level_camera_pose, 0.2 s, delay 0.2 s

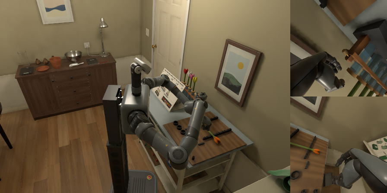R 383 892 930, -1 100 1, 100 1 -5, 15, tips 17 25 123, 25 68 125, 6 44 75, -13 40 67. L 519 1001 1519, -9 -4 99, -96 -26 -10, 27, tips 16 -26 123, 25 -68 124, 6 -69 125, -13 -40 67. Base. Camera 1186, 0 56 83, 100 0 0
R596723483499600501600501495015t500500500i500500500m500500500r500500500 L630750630491496599404474490027t500500500i500500500m500500500r500500500 B500500500

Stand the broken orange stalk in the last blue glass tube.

R596723482499600501600501495014i500499500r500500499 L634750619513499599412453511027
